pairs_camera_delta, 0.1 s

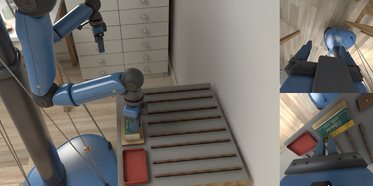R -14 123 1076, 4 75 66, 35 -63 69, 14. L -208 -249 1490, 5 75 66, 29 62 -73, 94. Base. Camera 880, -5 -75 -66

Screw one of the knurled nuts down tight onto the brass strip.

R: position x=+1 y=+0 z=+0 rotation rx=+1.6 ry=+22.1 rz=+19.5 grip=-2 | L: position x=+0 y=+0 z=+0 | base forward=+0 left=+0 turn_left=+0.0
